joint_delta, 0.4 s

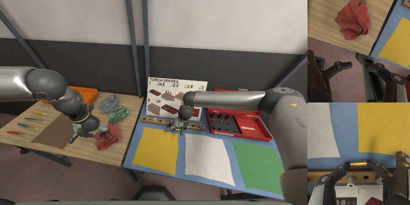R joints 87 35 -109 102 -68 -12 72, 516 -176 19, 10 -2 -99, 11 99 0, 40, tips 0 -30 145, 23 91 138, 0 28 147, -23 91 138. L joints 136 56 -129 140 -73 16 -97, 366 269 212, 0 1 -100, 10 -100 -1, 28, tips 0 24 129, 23 -102 129, 0 -22 130, -23 -103 129. Torso joints 790. Base. Head 0 45. Camera 136 1 669, 70 0 -71, 0 -100 0

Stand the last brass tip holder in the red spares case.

R505517493513511502423485t500503499i500500500m500495499r500501500 Lt500500500i500500500m500500500r500500500 B500500500
